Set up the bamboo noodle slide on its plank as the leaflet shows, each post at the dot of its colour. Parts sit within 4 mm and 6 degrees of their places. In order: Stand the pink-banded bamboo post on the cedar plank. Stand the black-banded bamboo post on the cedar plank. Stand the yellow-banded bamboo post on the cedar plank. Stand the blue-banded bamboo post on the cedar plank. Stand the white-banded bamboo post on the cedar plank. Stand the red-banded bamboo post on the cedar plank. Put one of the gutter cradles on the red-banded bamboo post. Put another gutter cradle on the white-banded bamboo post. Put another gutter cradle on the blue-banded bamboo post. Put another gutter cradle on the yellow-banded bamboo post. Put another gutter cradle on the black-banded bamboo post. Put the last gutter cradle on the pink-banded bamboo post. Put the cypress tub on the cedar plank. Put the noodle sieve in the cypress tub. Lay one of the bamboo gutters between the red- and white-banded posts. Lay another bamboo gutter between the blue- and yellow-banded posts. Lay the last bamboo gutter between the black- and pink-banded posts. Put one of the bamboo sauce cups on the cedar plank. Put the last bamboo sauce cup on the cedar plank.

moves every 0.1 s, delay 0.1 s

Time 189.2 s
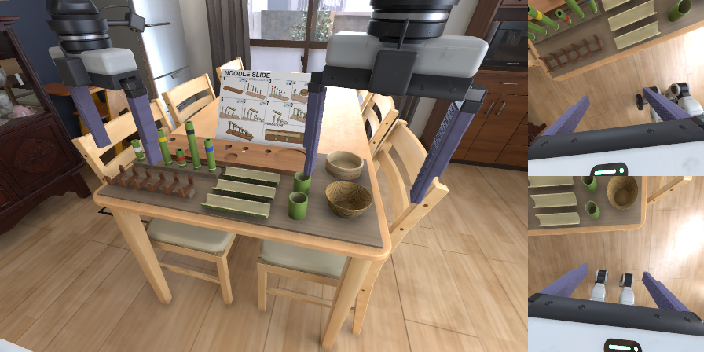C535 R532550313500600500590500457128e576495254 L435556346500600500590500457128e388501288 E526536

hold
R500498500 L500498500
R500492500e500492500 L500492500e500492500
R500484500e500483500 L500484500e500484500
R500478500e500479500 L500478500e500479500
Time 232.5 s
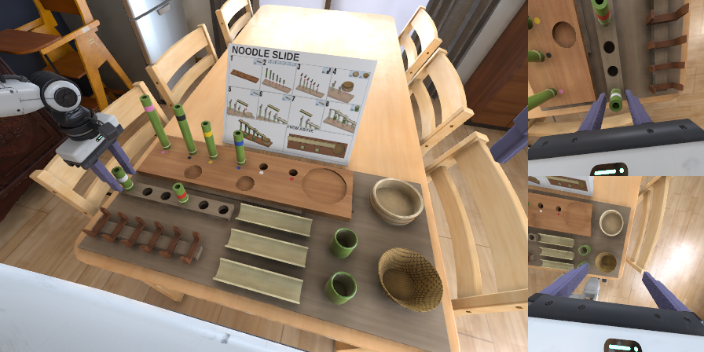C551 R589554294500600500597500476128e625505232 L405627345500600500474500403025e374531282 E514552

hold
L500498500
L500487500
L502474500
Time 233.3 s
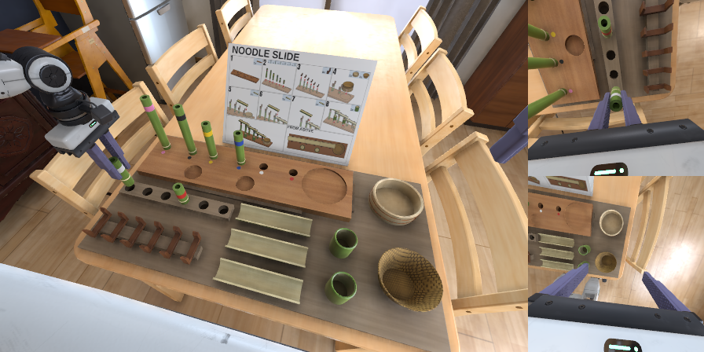C551 R589554294500600500597500475128e625505232 L412613342500600501474501403024e373529280 E514552

L547484494
L548487497
L549491500
L550493503
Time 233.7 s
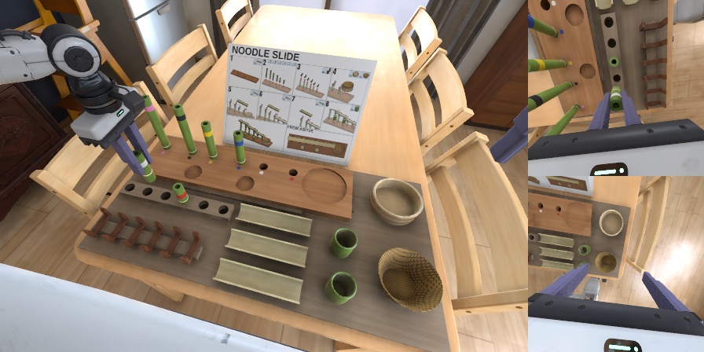C551 R589554294500600500597500475128e625505232 L432606340500600501474500403024e381526290 E514552

L550496506e532488530
L549498509
L549498512
L549500513
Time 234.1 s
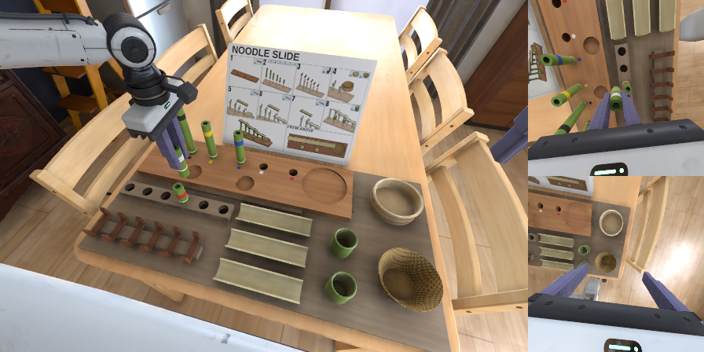C551 R589553294500600500597500475128e625505232 L454605343500600500474500403024e396521303 E514552

L548502515
L547504517
L546506519e544502518
L545508521
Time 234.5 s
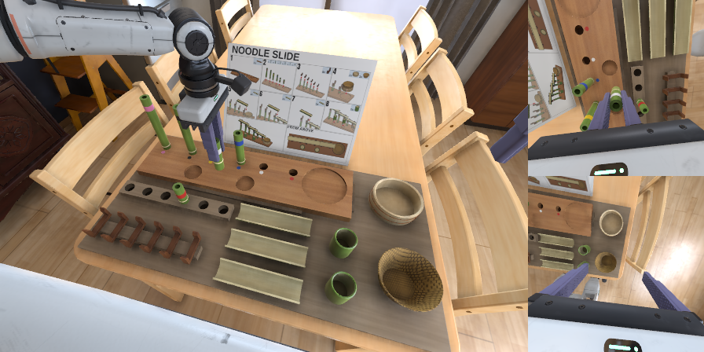C551 R589553294500600500597500476128e625505232 L476606350500600499474499403024e416523313 E514552

L543511522
L541514522
L534518521
L525522517
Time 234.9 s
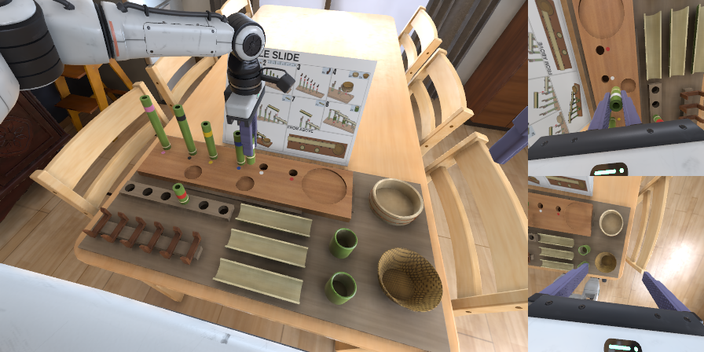C551 R589554294500600500597500475128e625505231 L494612359500600499474499403024e437529317 E514552

L512521510
L502516504
L499508501
hold
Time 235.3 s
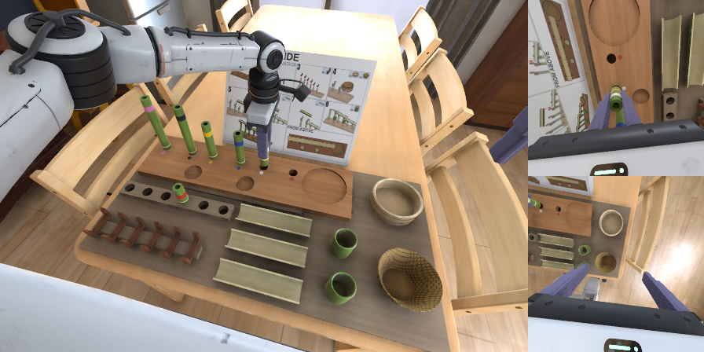C551 R589554294500600500597500476128e625505231 L500620362500600500474500403024e442534317 E514552

hold
hold
hold
L499500501
hold
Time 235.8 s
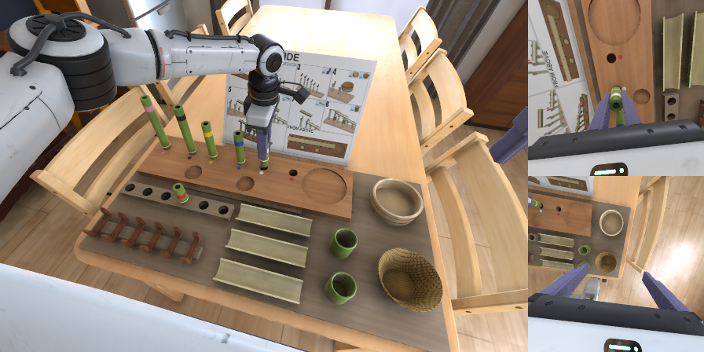C551 R589554294500600500597500475128e625505231 L499620363500600500474501403024e442534317 E514552

L499500500
hold
hold
hold
L500504500
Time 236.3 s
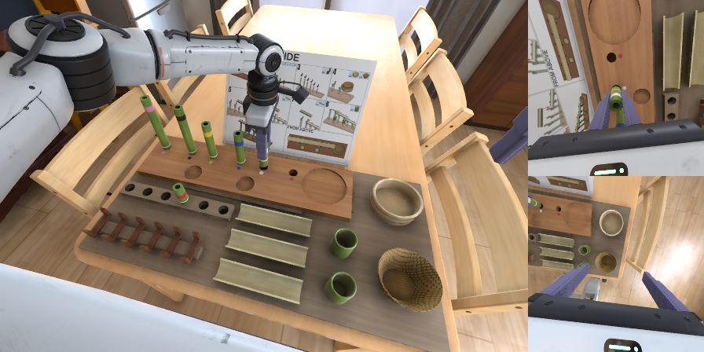C551 R589554294500600500597500475128e625505231 L499620363500600500474500403024e441534317 E514552

L500509499e502501500
L500512499
L500513500
L500512500
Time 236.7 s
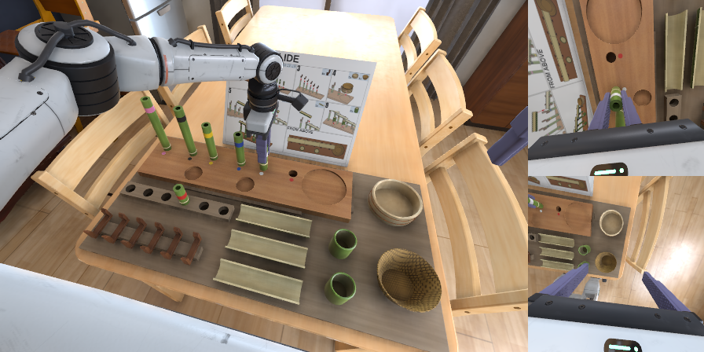C551 R589555294500600500597500475128e625506231 L499625363500600500474500403024e443537317 E514552

L500509500500500500526
L500505500
hold
hold
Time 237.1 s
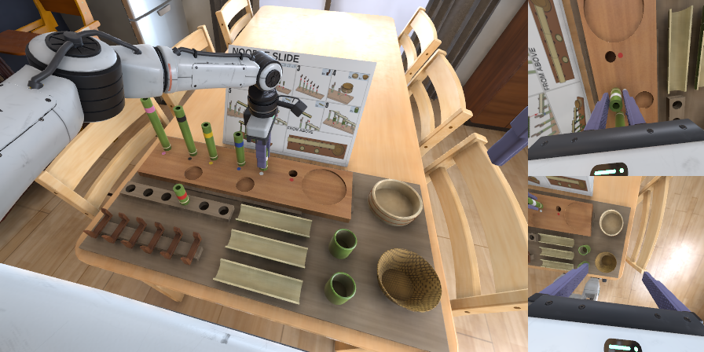C551 R589555294500600500597500475128e625506231 L499628363500600500474500403050e443538317 E514552

hold
hold
L500500500
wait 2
L500490500
L500479500
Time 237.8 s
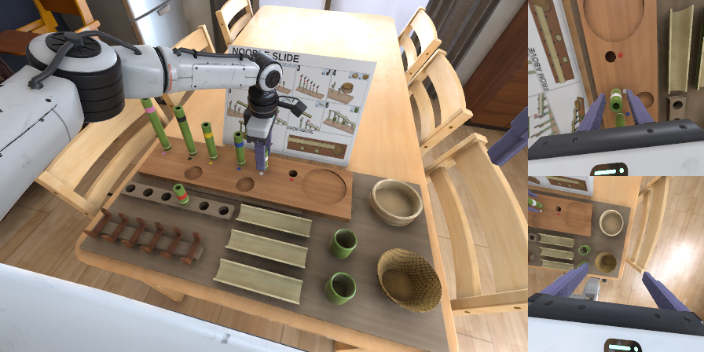C551 R589555294500600500597500475128e625506231 L499626362500600500474500403050e443537317 E514552

L498468499
L494461497e489475500
L486458493
L477460487
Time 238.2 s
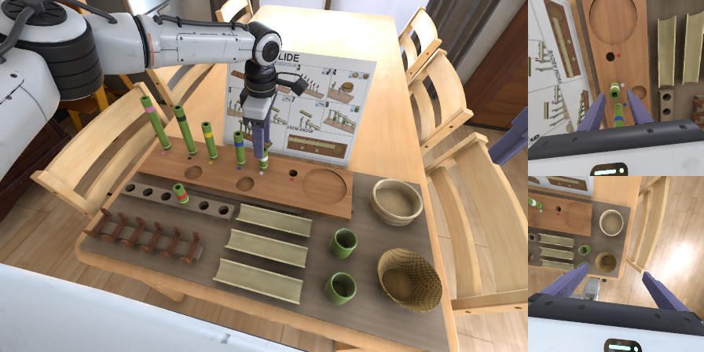C551 R589554294500600500597500475128e625505231 L496609361500600501474501403050e436527317 E514552

L468469482
L461480479
L457491477
L456499476e454495484
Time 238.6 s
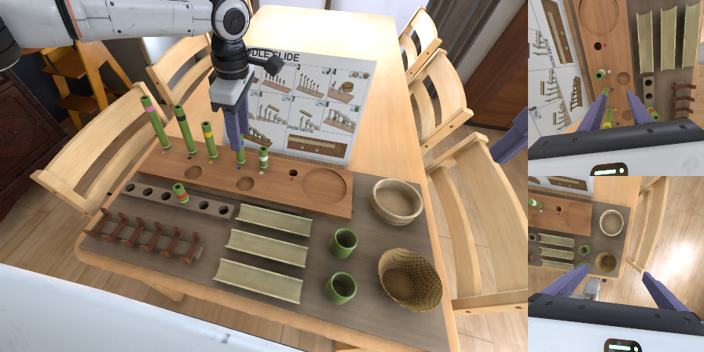C551 R589554294500600500597500476128e625506231 L480599352501600501474501403050e416520313 E514552

L455507476e457498482
L456512476
L457517476
L460522478
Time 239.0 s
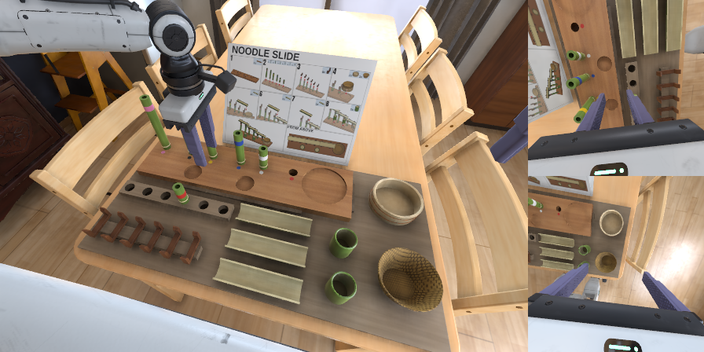C551 R589553294500600500597500476128e625505231 L461604342501600501474501403050e397521304 E514552

L464528480
L468534482
L477537487
L486537493e497510498
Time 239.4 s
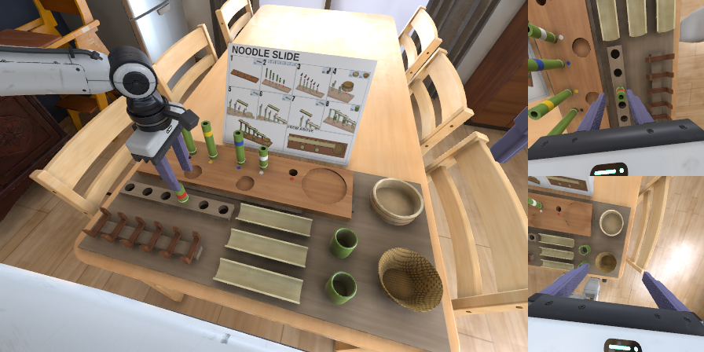C551 R589553294500600500597500476128e625505232 L447618335501600500474501403050e386528296 E514552

L494531497
L499522499
L500515500
L500510500
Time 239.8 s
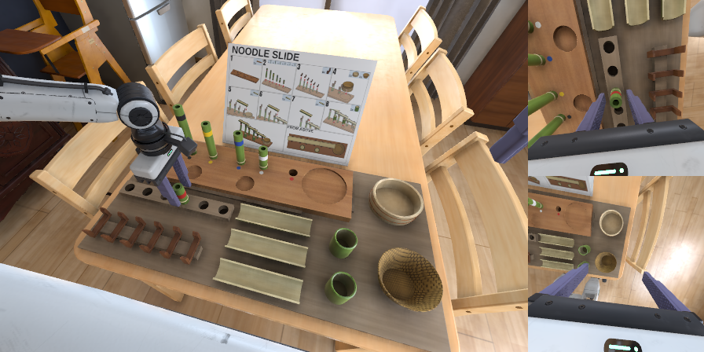C551 R589554294500600500597500476128e625505231 L445629334500600500474500403050e387531297 E514552

L500506500
hold
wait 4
L501500500
hold
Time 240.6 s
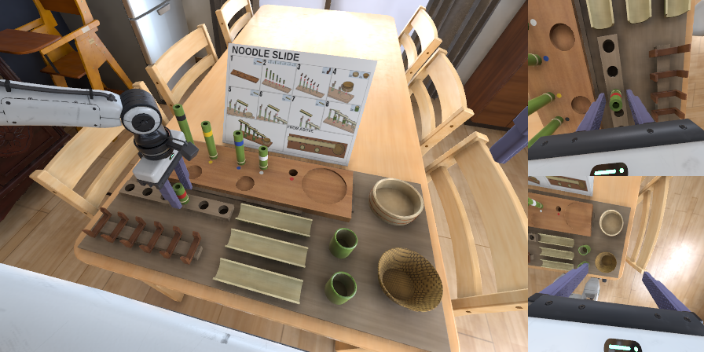C551 R589554294500600500597500475128e625505231 L445630334500600500474500403050e387532297 E514552

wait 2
L500500500500500500460
L500500500500500500460
L500500500500500500460
hold
L500500500500500500460
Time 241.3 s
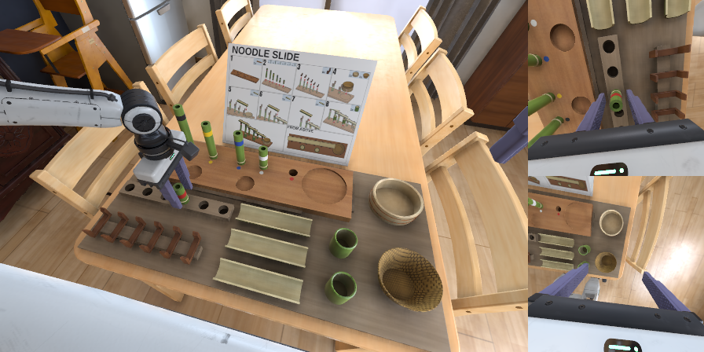C551 R589554294500600500597500476128e625505232 L446630334500600500474500403031e387532298 E514552

L500500500500500500475
hold
hold
L500492500
L500480500
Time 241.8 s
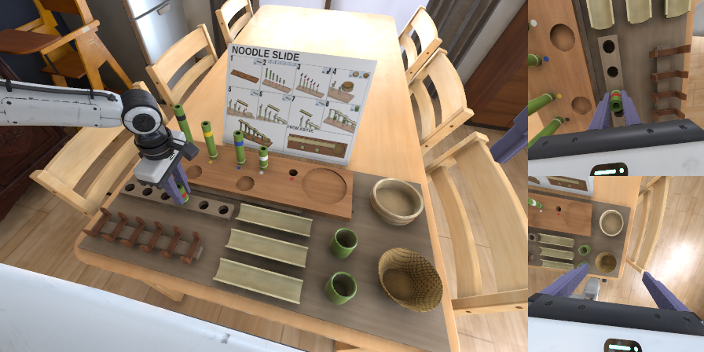C551 R589554294500600500597500476128e625505231 L446629334500600500474500403024e387531297 E514552

L507475501
L521480500
L534486502
L543490505e532493524
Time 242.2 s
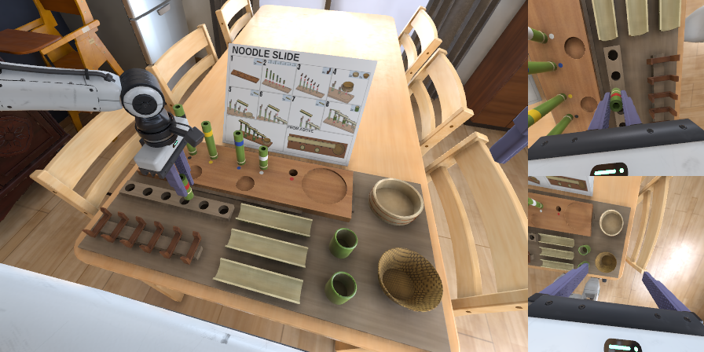C551 R589554294500600500597500475128e625505232 L454620334500600500474500403024e391528301 E514552

L547493507e540492526
L548495509
L547496511
L547496513
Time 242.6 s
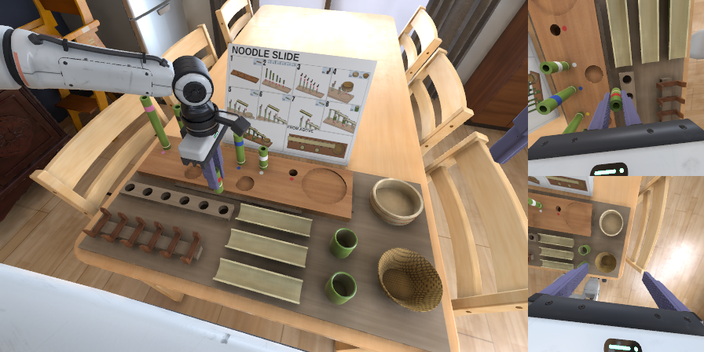C551 R589554294500600500597500475128e625505232 L475618338500600500474500403024e409526311 E514552

L547497514
L547498516
L546499517e546502509
L545499519
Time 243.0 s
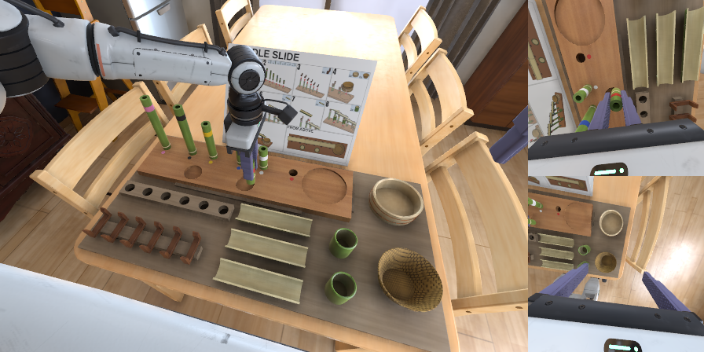C551 R589554294500600500597500475128e625505231 L496617345500600499474499403024e430528317 E514552

L545500520
L544502521
L540504520
L534508519
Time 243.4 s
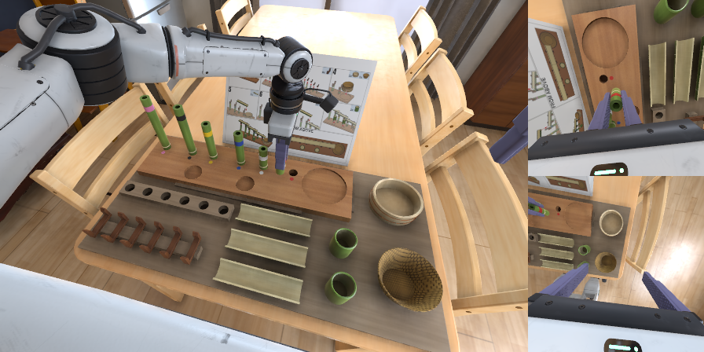C551 R589554294500600500597500476128e625505231 L515617353500600499474499403024e452533316 E514552

L523511514
L509514507
L501511503
hold
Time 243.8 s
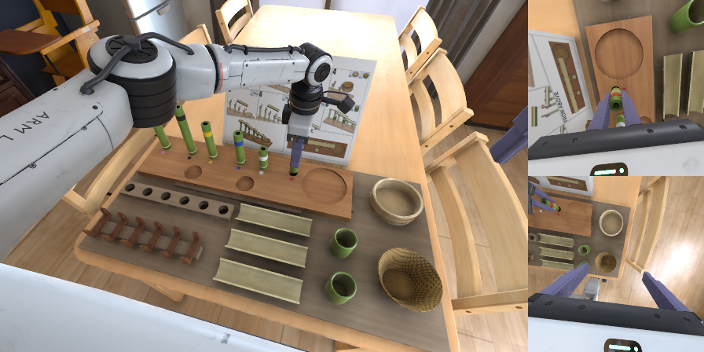C551 R589554294500600500597500476128e625505231 L521622357500600500474500403024e461538314 E514552

L499501501
hold
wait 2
L500503500
L500508500
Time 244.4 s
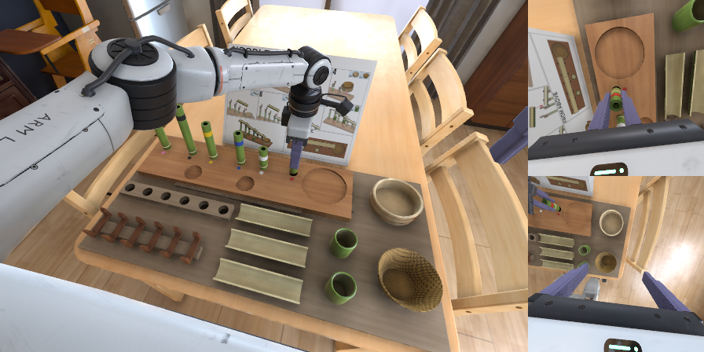C551 R589554294500600500597500475128e625505232 L521623357500600500474500403024e461539314 E514552

L501511500
L500513500
L500512500
L500509500500500500526
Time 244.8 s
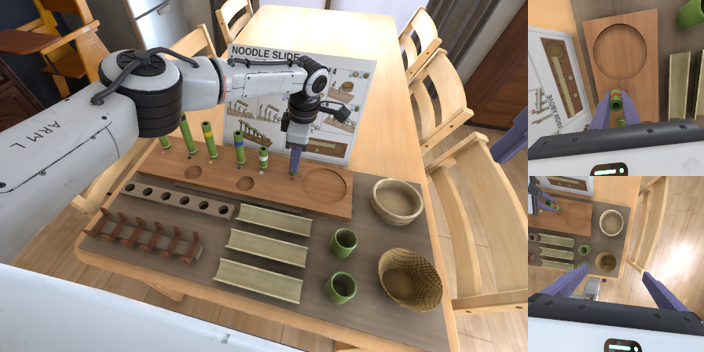C551 R589554294500600500597500475128e625505231 L521628357500600500474500403024e462542313 E514552

L500505500
hold
hold
hold
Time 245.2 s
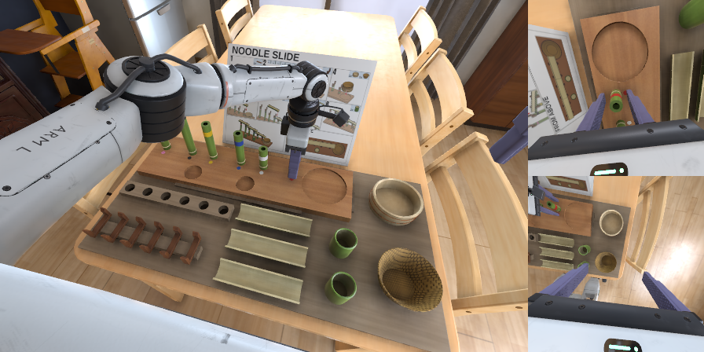C551 R589554294500600500597500475128e625505231 L521630357500600500474500403050e463543313 E514552

hold
hold
L500500500
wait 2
L500490500e500492502
L500479500e497485503
L498468498e489478504
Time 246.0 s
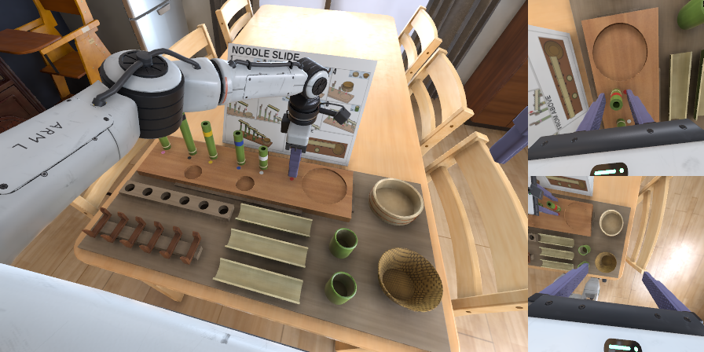C551 R589554294500600500597500475128e625505231 L521625357500600500474500403050e462540314 E514552

L494460494e483474506
R500500500 L486457488e473471507
L479460481499500500540e463470505
L472468474
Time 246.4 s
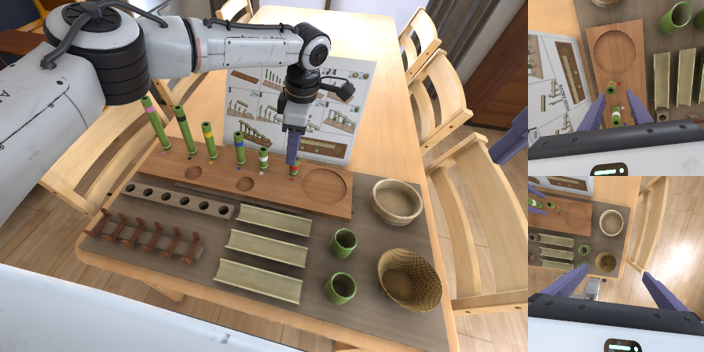C551 R589554294500600500597500475128e625505231 L515608352500600501474501403050e450527316 E514552

L467474470
L464483467
L462491465e454486494
L461497465
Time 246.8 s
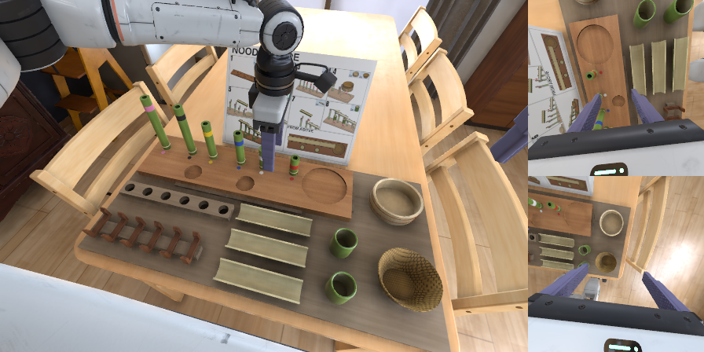C551 R589554294500600500597500476128e625505231 L500599338501600501474501403090e429519315 E514552

L461502465
L461506465
L461510465
L462514465e463503485
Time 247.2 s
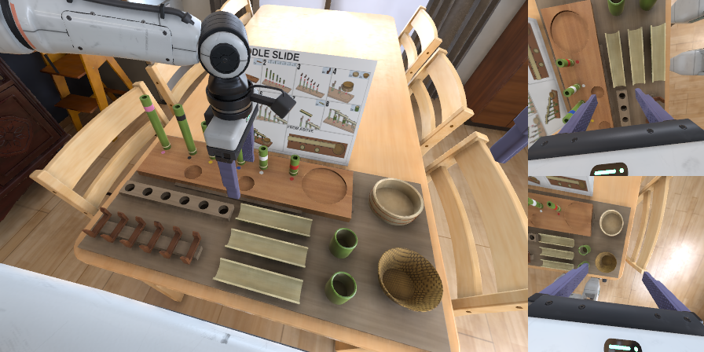C551 R589554294500600500597500476128e625505231 L483601323501600501474501403090e410519310 E514552

L463518466e466505484
L465522468e468510484
L466526469e469513483
L469530471
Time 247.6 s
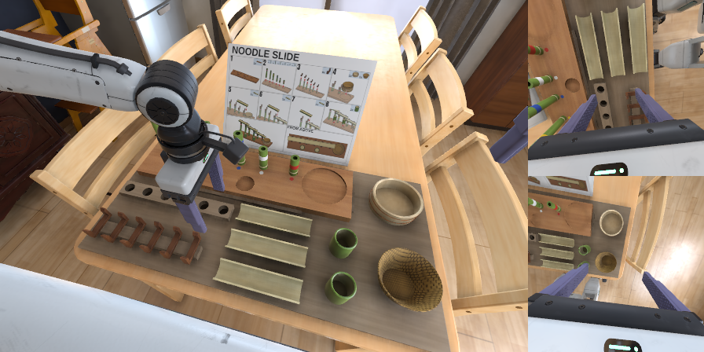C551 R589554294500600500597500476128e625505231 L467611309501600500474500403090e395523302 E514552

L473534474
L479537481
L487537488
L494531495
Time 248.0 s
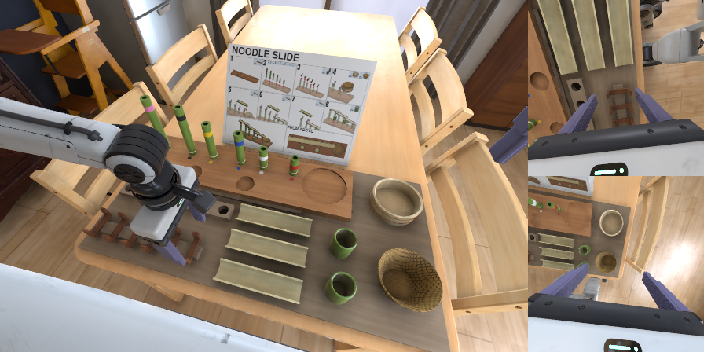C551 R589554294500600500597500475128e625505232 L458627300500600500474500403090e388531298 E514552

L498522499
L500515500
L500511500
hold
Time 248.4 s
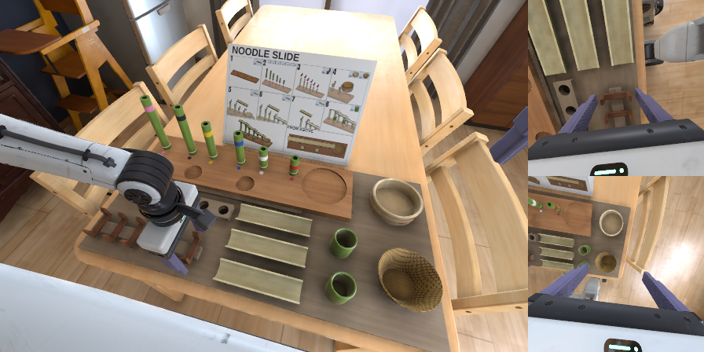C551 R589554294500600500597500475128e625505231 L457634300500600500474500403090e389535299 E514552

L500501500
hold
hold
L500500500500500500460
L500500500500500500460
L500500500500500500460
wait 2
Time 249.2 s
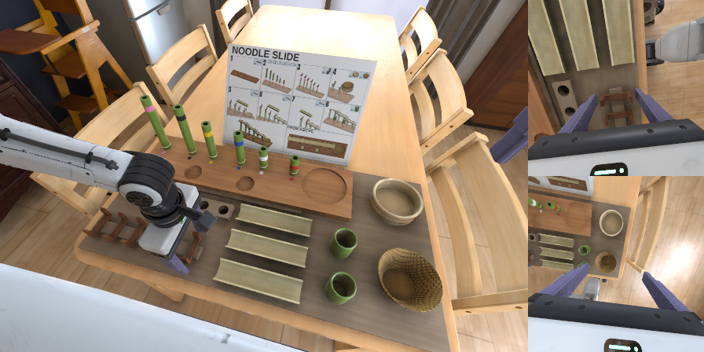C551 R589554294500600500597500476128e625505232 L457635300500600500474500403079e389535299 E514552

L500500500500500500460
L500500500500500500490
L500500500500500500490
L500494500500500500490
Re500500499 L500482500e498489498
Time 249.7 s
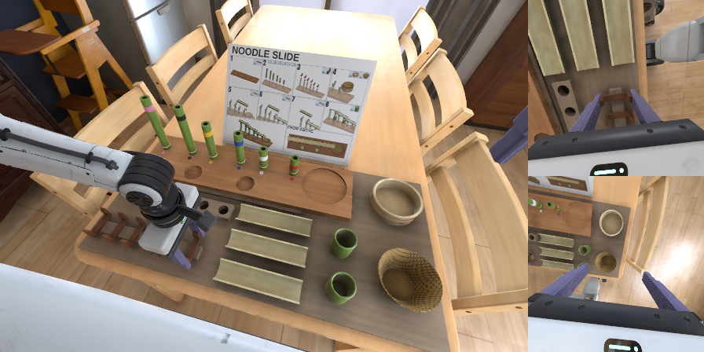C551 R589554294500600500597500476128e625505231 L457634300500600500474500403065e389534299 E514552

L506475505
L517476515
L527480525
L534483531
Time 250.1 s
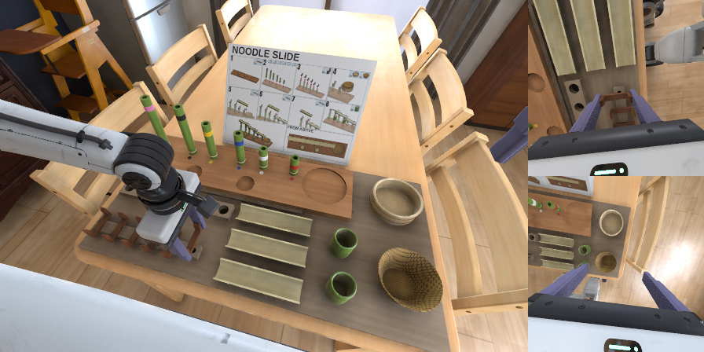C551 R589554294500600500597500475128e625505232 L462624304500600500474500403065e394529303 E514552

L538484534
L539485535
L539486535e539493517
L538486535e538491514
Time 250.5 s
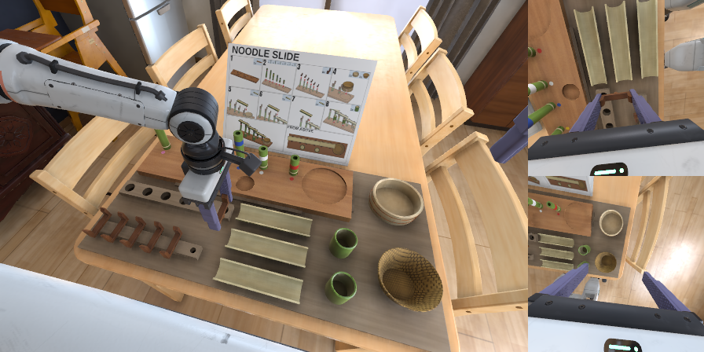C551 R589554294500600500597500475128e625505231 L479617319500600499474499403065e411526311 E514552

L539487535
L539488535
L538489535
L539489536
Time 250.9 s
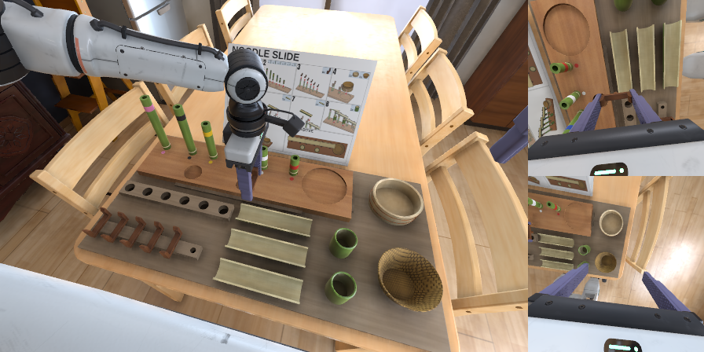C551 R589554294500600500597500475128e625505231 L496612334500600499474499403065e429525316 E514552

L539490536
L539492536
L536495535502500500500e552505497
L531500530
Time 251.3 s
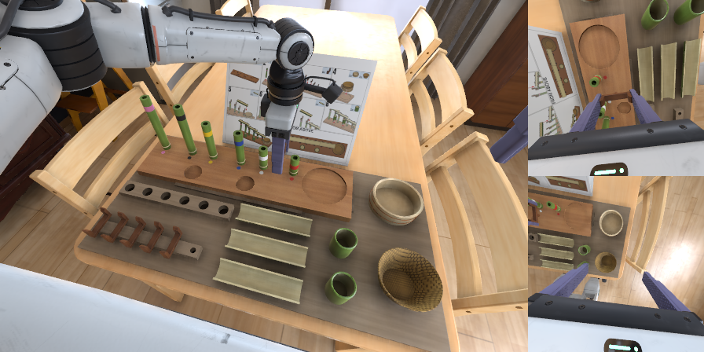C551 R589554294500600500597500475128e625505231 L514607350500600498474498403065e451528316 E514552

L521506521
L509511510
L501511503
L499506501
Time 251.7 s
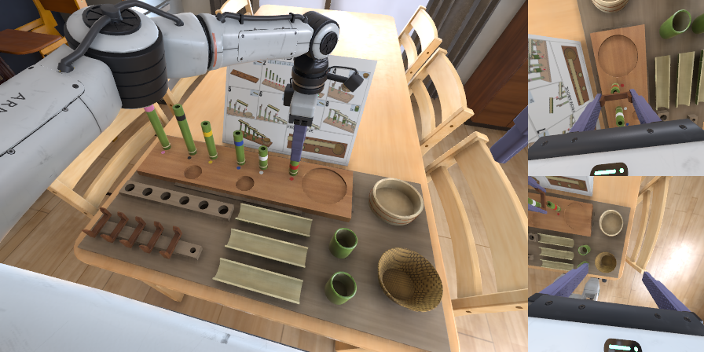C551 R589554294500600500597500476128e625505231 L521610357500600500474500403065e460532314 E514552

hold
hold
hold
L499503500
L498507501
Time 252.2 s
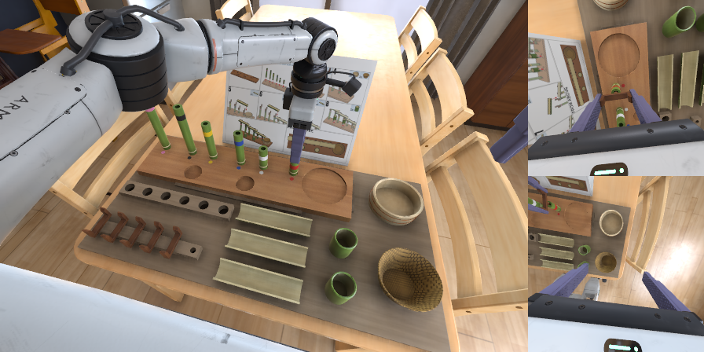C551 R589554294500600500597500475128e625505231 L521611357500600500474500403065e460532315 E514552

L498511501
L499512501
L500510500
L501508500500500500525
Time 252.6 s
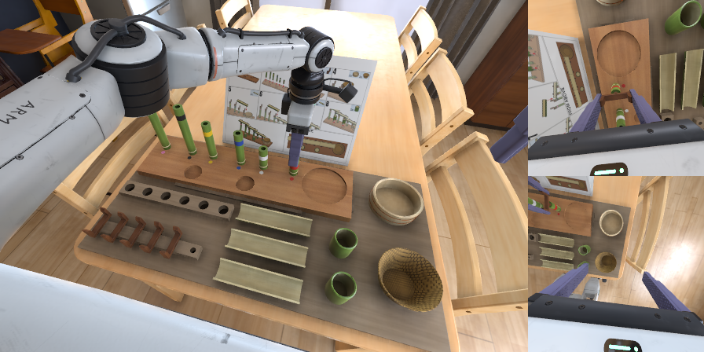C551 R589554294500600500597500475128e625505231 L520616357500600500474500403065e460535315 E514552

L501505500
hold
hold
hold
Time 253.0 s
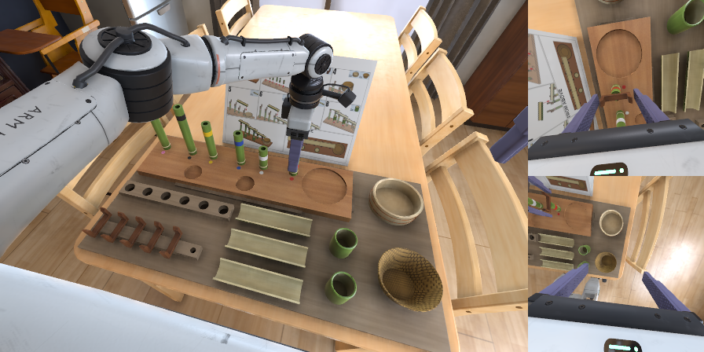C551 R589554294500600500597500475128e625505231 L521618357500600500474500403090e460536314 E514552

hold
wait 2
L500490500
L499479499
L496468496e489478502
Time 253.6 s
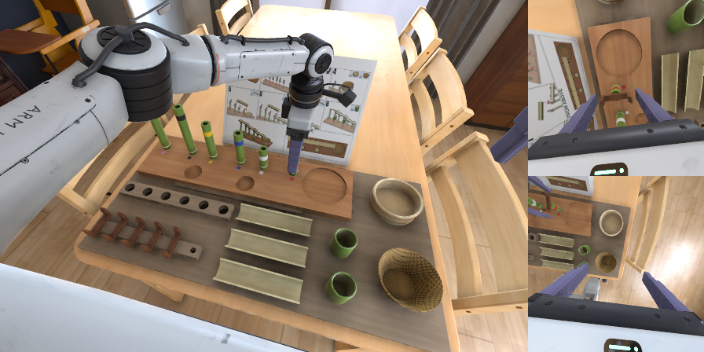C551 R589554294500600500597500475128e625505231 L521615357500600500474500403090e459533315 E514552

L491462492
L481464483
L472471474
L465482469
